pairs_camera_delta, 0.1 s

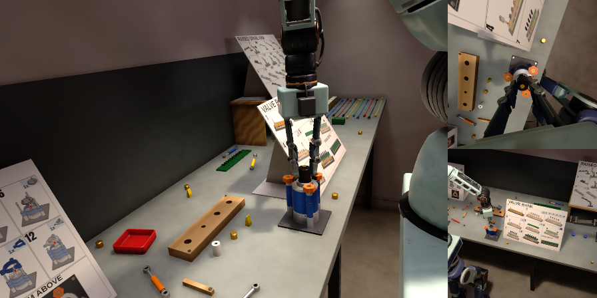R 184 40 673, 12 94 31, 99 -11 -5, 27. Base. Camera 411, -12 -94 -31

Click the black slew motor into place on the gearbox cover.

position x=+0 y=+3 z=+1 rotation rx=+0.0 ry=+0.3 rz=+0.0 grip=-27 | base forward=+0 left=+0 turn_left=+0.0
